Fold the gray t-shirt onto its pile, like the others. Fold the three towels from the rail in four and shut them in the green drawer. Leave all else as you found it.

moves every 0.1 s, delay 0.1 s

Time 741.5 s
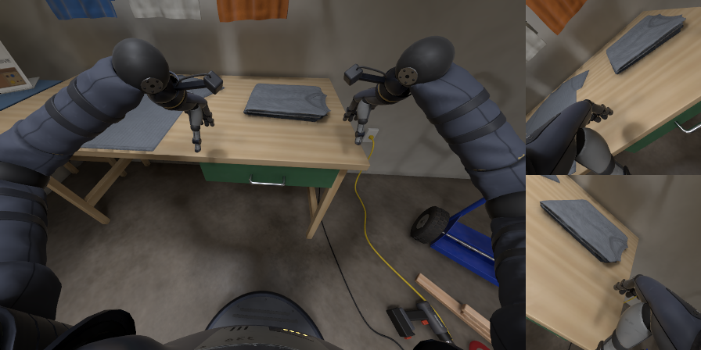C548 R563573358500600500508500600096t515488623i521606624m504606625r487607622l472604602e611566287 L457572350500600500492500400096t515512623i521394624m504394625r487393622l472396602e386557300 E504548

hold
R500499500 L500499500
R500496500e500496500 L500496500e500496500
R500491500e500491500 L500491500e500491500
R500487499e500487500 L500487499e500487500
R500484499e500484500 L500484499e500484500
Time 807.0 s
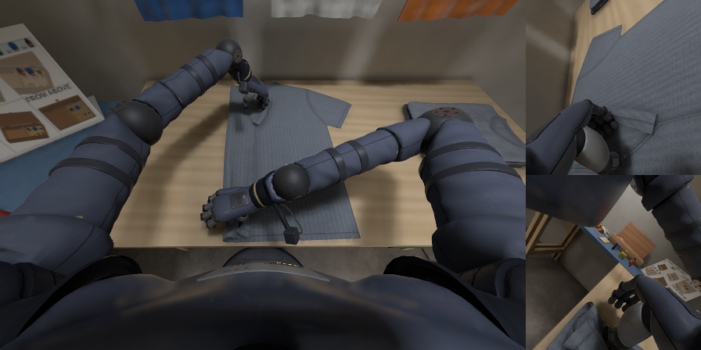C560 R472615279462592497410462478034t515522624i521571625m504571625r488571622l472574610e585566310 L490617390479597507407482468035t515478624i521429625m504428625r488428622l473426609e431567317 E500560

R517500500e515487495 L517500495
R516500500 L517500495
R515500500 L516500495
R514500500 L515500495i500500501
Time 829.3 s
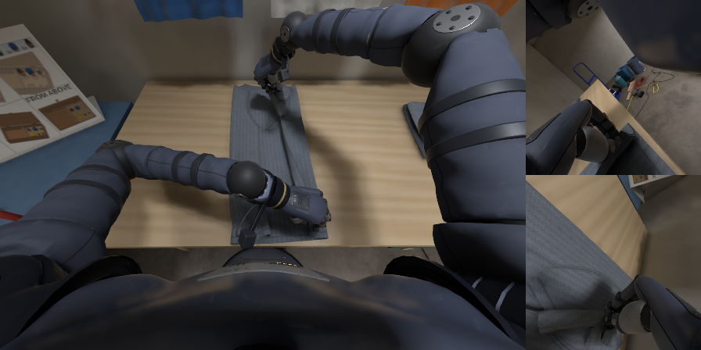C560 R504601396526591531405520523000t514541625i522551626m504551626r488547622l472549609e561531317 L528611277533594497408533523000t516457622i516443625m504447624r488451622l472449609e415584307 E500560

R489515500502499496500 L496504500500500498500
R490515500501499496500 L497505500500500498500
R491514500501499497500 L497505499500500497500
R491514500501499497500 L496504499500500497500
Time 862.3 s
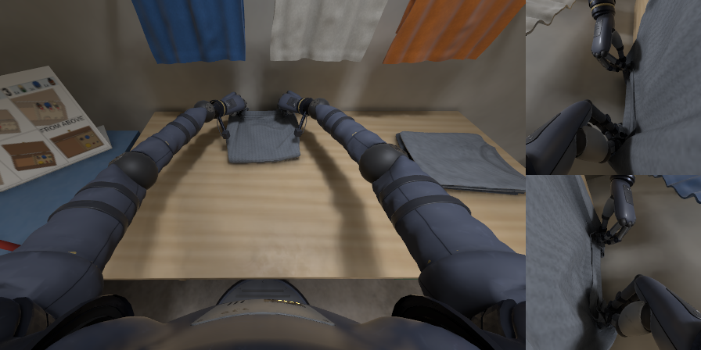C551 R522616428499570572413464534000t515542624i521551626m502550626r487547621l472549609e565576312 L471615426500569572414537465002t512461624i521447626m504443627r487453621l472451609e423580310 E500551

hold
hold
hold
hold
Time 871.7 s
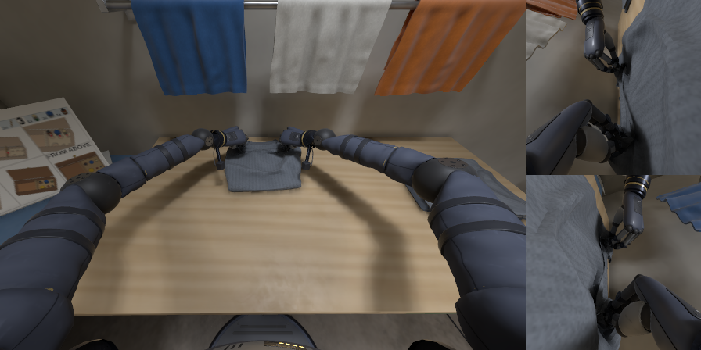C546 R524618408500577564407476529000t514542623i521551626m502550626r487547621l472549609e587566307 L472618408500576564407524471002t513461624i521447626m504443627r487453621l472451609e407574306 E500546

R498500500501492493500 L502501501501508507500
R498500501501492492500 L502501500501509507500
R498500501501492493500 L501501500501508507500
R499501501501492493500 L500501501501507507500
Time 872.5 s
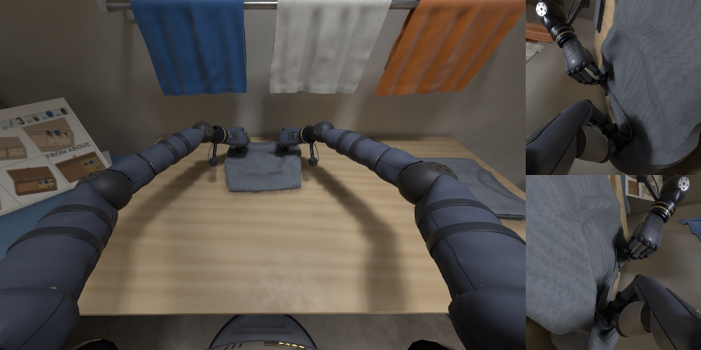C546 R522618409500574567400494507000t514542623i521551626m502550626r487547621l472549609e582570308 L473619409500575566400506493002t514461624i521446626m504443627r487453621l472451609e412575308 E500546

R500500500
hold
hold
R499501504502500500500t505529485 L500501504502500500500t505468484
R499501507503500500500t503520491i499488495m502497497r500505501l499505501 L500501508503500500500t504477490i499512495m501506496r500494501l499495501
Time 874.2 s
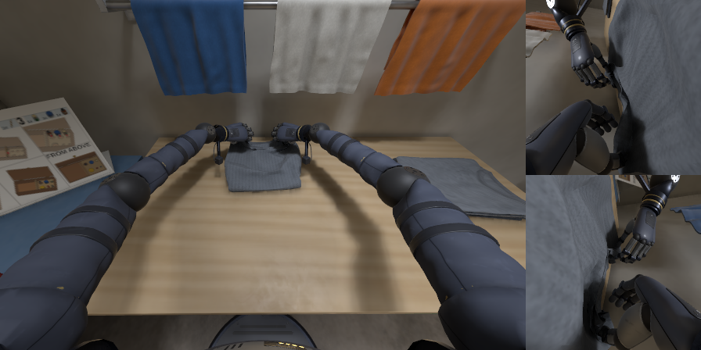C546 R521618419499569573402484515040t515519624i521575625m504575625r487575621l472577610e574575310 L473618419500568573402516485040t515481625i521426625m504426625r488425621l472423610e420578310 E500546

R500497504501503502500 L500497505501497497500
R500497504501502503500 L499497504501497497500
R500496504501502503500 L499497503501498498500
R500497503501503503500 L499497503501498498500
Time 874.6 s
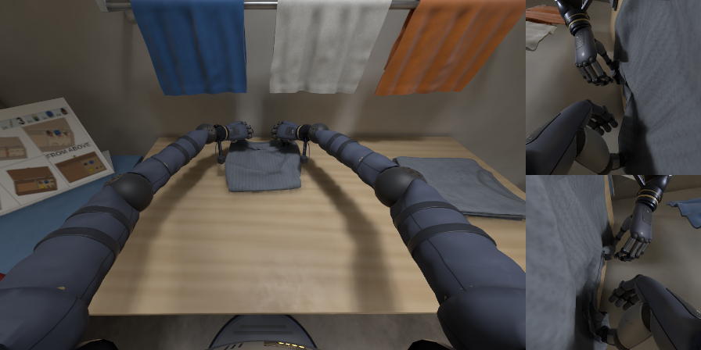C546 R521616421500568574404479518040t515519624i521575625m504575625r487575621l472577610e572575310 L473616421500567574404521481040t515481625i521426625m504426625r488425621l472423610e421579310 E500546

hold
hold
hold
hold
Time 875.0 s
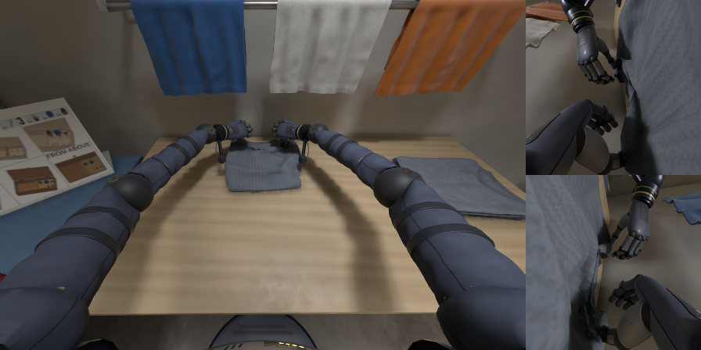C546 R521616422500567574405477521040t515519624i521575625m504575625r487575621l472577610e572576310 L473616422500567574405523479040t515481625i521426625m504426625r488425621l472423610e422579310 E500546

hold
Re501493503
Re502486504
R500499500e501486503 L500499500
Re500488503
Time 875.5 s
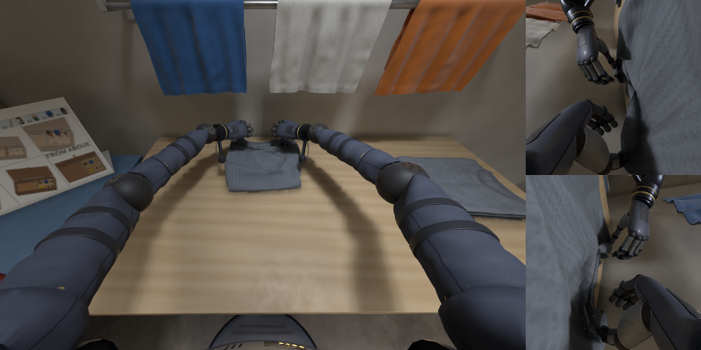C546 R521615422500567574405477521040t515519624i521575625m504575625r487575621l472577610e573572311 L473616422500567574405523480040t515481625i521426625m504426625r488425621l472423610e422579310 E500546

Re499488503 Le498497501
Re499489502
Re498489502
Re498491502
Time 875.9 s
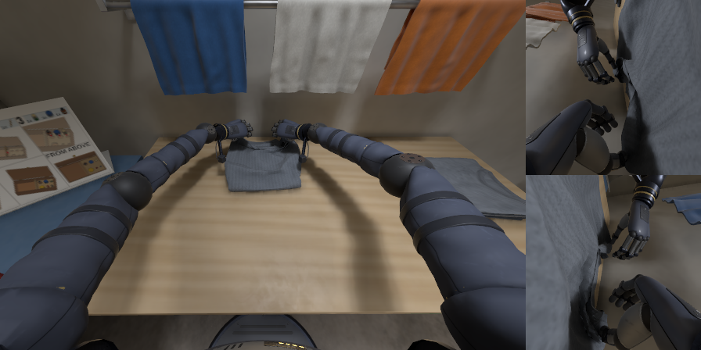C546 R521615422500567574405477521040t515519624i521575625m504575625r487575621l472577610e572567312 L473615422500567574405523480040t515481625i521426625m504426625r488425621l472423610e421578310 E500546

Re497492503
Re497491502
Re496489502
hold
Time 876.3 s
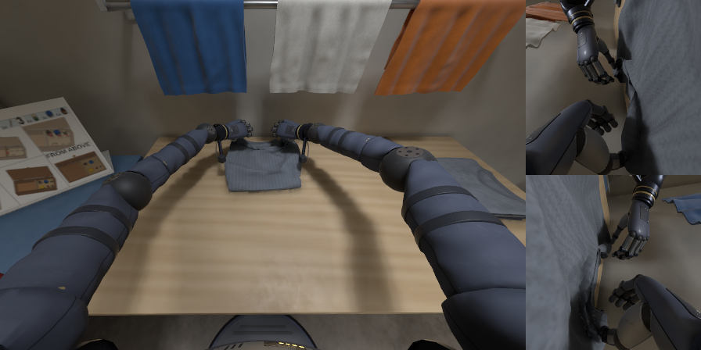C546 R521615422500567574405477521040t515519624i521575625m504575625r487575621l472577610e571563313 L473615422500567574405523480040t515481625i521426625m504426625r488425621l472423610e421578310 E500546

Re496492502
Re495490502
Re495490501
Re493490502
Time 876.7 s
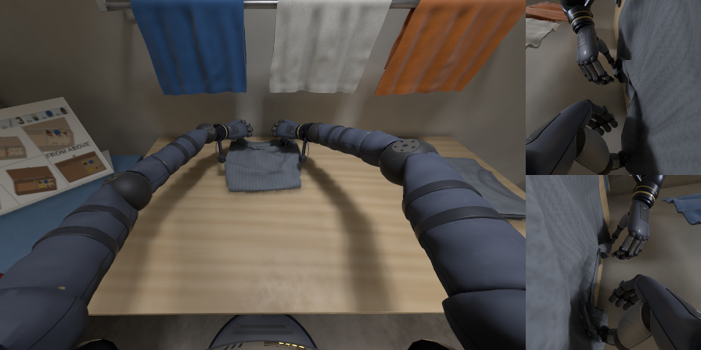C546 R521615422500567574405477521040t515519624i521575625m504575625r487575621l472577610e570559314 L473615422500567574405523480040t515481625i521426625m504426625r488425621l472423610e421578310 E500546

hold
Re494492501
Re491490502
R500495499499501501500 L500495499499499499500
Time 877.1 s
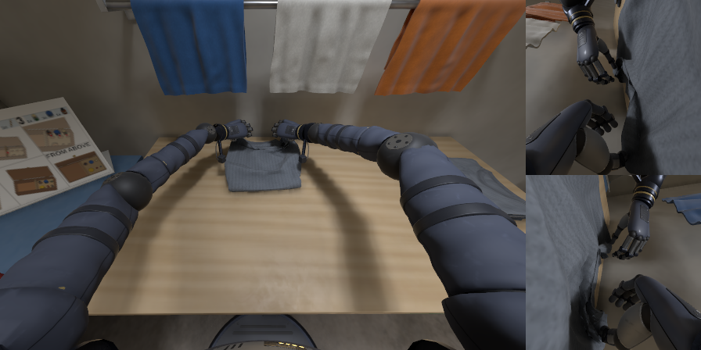C546 R521615422500567574405477520040t515519624i521575625m504575625r487575621l472577610e567556314 L473615422500567574405523480040t515481625i521426625m504426625r488425621l472423610e421578310 E500546

R501487498498503503500 L498488498498499499500
R502482496496505505500 L497481496497499499500
R502479495496506506500 L498478495496499499500
R502480494496506506500 L497479495495499499500
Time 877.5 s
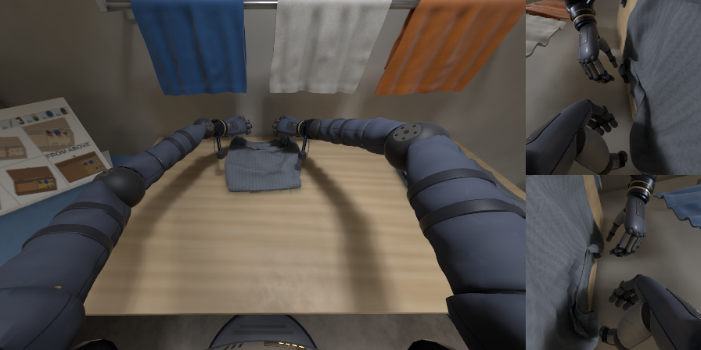C546 R521610421500570572407473526040t515519624i521575625m504575625r487575621l472577610e568550314 L472610421500569572405523477040t515481625i521426625m504426625r488425621l472423610e418575310 E500546

R502482494495507507500 L496482494495499499500
R502487493494508506500 L496487492495499499500
R503492492494508505500 L496493491493500499500
R504496490493508504500 L496496490492500499500
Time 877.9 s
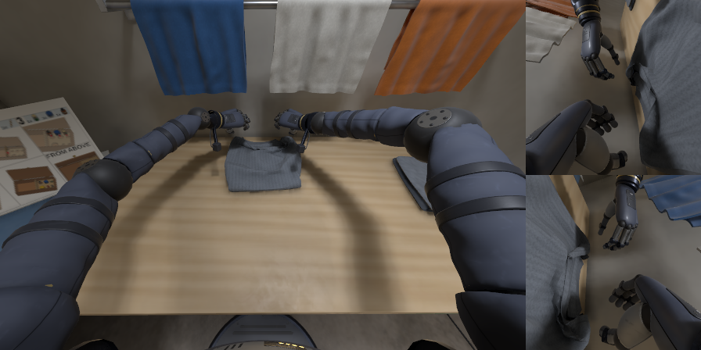C546 R522603418501575566414467539040t515519624i521575625m504575625r487575621l472577610e573543312 L471603418500575566406523474040t515481625i521426625m504426625r488425621l472423610e414569310 E500546

R505497488492509504500 L495497489492500500500
R505497487492510504500 L495497487491500500500
R505497485492510504500 L495497484491500500500
R506497483491510504500 L494497482491500500500e487489496
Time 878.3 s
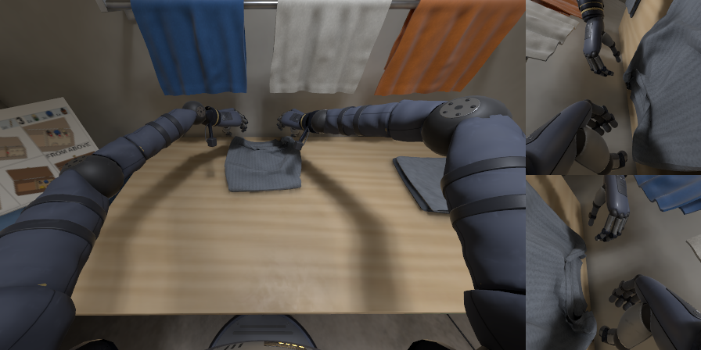C546 R524602412505582557423467554040t515519624i521575625m504575625r487575621l472577610e577538310 L469602412500583556406520472040t515481625i521426625m504426625r488425621l472423610e411566310 E500546

R507498481491511504500 L494497481491500500500
R508497480491511503500 L494498480490500500500
R510498479491511503500 L494498478490500500500
R510498477491511504500 L494497476490500500500
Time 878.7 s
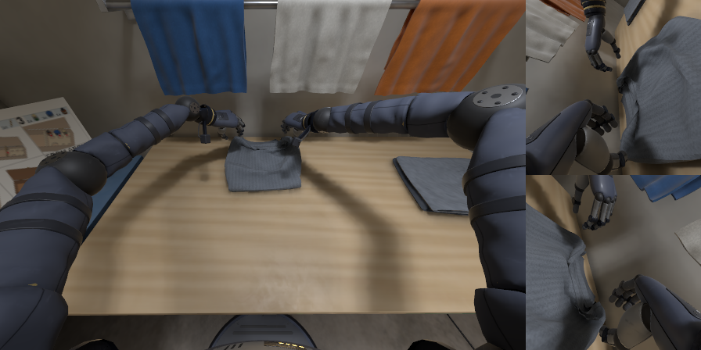C546 R528601404508589544435471570040t515519624i521575625m504575625r487575621l472577610e582533307 L466602403500590544406515469040t515481625i521426625m504426625r488425621l472423610e405562308 E500546

R509499475491510505500e519496490 L494498474490500500500
R511499474491510504500e523503490 L494498473491500500500
R512499473491510504500e525507489 L493499472491500500500
R512499473491510504500e523507489 L494499471490500500500
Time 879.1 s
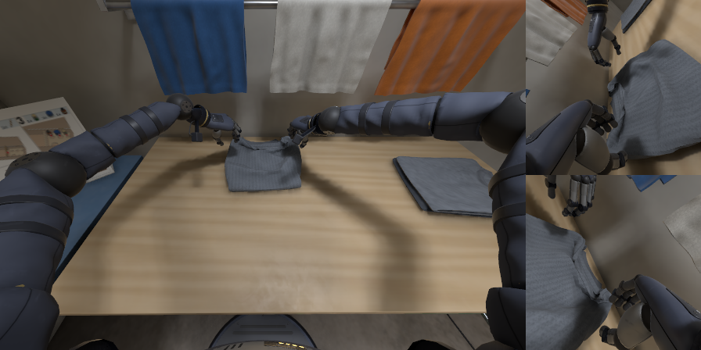C546 R532601392508595531449477583040t515519624i521575625m504575625r487575621l472577610e590531303 L463601391500595531406511467040t515481625i521426625m504426625r488425621l472423610e399559305 E500546

R512499472491510503500e519501488 L494499471490500499500
R512499472492509503500e516496488 L494499471491501499500
R511499472492509503500e515493487 L493500471492501500500
R512499472492509503500e514493487 L494499471492500500500
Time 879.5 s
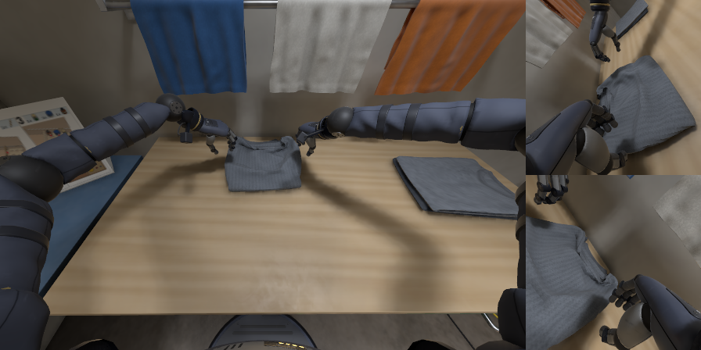C546 R537601379506598518463486592040t515519624i521575625m504575625r487575621l472577610e600532297 L460601378500598518406507466040t515481625i521426625m504426625r488425621l472423610e392558300 E500546

R512500473493508503500 L494499471492500500500
R512500474493508503500 L494500472493500500500
R511500475493507503500 L495500473493500500500e488494490
R510500476494507502500 L496500475493500500500
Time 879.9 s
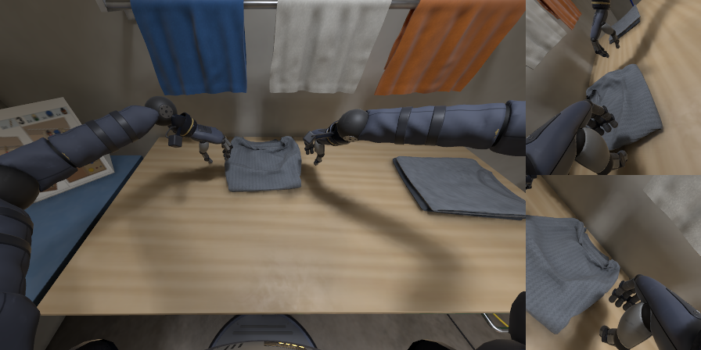C546 R542601367503600507475494597040t515519624i521575625m504575625r487575621l472577610e606530292 L458601365500600508406503466040t515481625i521426625m504426625r488425621l472423610e385557295 E500546

R510499477495506502500e511497488 L495499477494500500500
R507499484496504502500 L496500483496500500500
R503500493 L499501492
hold
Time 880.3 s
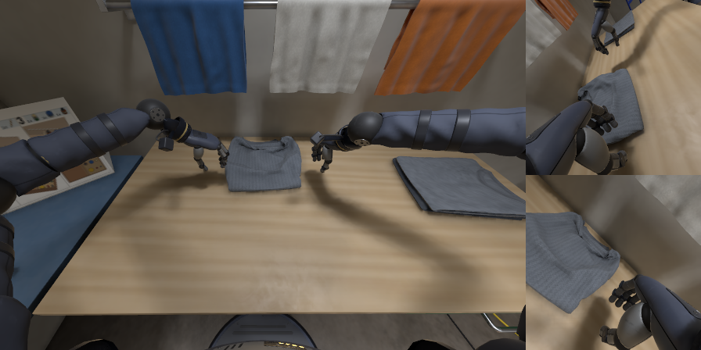C546 R546601359500600501483499598040t515519624i521575625m504575625r487575621l472577610e611529287 L456601356500600501406500466040t515481625i521426625m504426625r488425621l472423610e381555291 E500546

L500500501
hold
Lt506497500i500495501m500499501
Lt532481497i501477499m500486503r499494501l500499499
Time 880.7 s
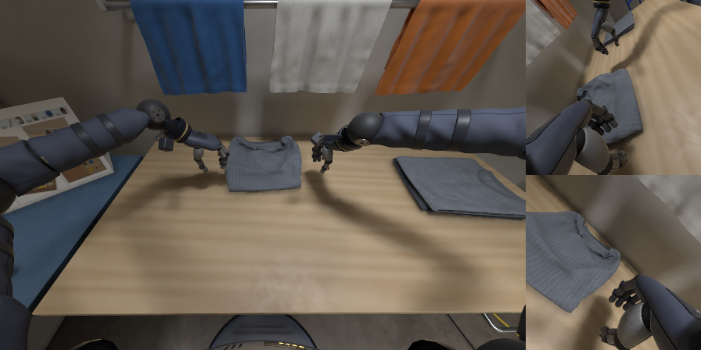C546 R546601359500600500482500598040t515519624i521575625m504575625r487575621l472577610e611529286 L456601356500600500406500466040t515481625i521426625m504426625r488425621l472423610e381555291 E500546

Lt550460484i503455491m500461502r498474501l498492499
Lt546442466i505446480m500440490r497453493l492475492
Lt517436455i504458478m501442480r496443479l490465485
Lt493450462i503474480m501458474r497457476l491466480
